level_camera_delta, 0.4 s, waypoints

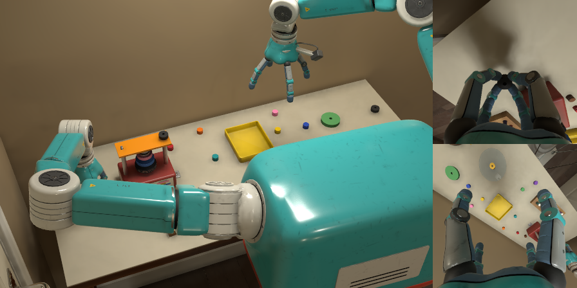R 155 925 1142, 0 100 0, -96 0 -28, 126, tips 0 -73 123, 72 0 123, 0 72 123, -72 0 123. L -330 1170 981, 1 100 0, -59 1 81, 19, tips 0 16 122, 16 0 122, 0 -16 122, -16 0 122. Base. Camera 1230, 0 71 70, 100 0 0

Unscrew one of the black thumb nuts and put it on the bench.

R500500500 L498543499501549501485t500486492i480500489m500521488r520500489 B500500500
